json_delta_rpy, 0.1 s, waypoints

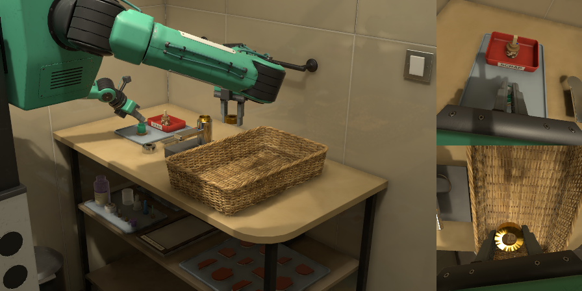R 610 -149 204, -1 -1 -100, 19 -98 0, 46. L 652 389 72, 72 -2 -69, -2 -100 1, 8. Base. Camera -595 -1286 771, 66 66 -37, 71 -71 0

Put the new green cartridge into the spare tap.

{"right": {"position": {"x": 0.0, "y": 0.1, "z": 0.1}, "rotation": {"roll": 0.0, "pitch": -0.2, "yaw": 0.3}, "grip": 0.32}, "left": {"position": {"x": 0.3, "y": -0.3, "z": 26.3}, "rotation": {"roll": 0.1, "pitch": -0.1, "yaw": 0.5}, "grip": 0.00}, "base": {"forward": 0.0, "left": 0.5, "turn_left": 0.0}}
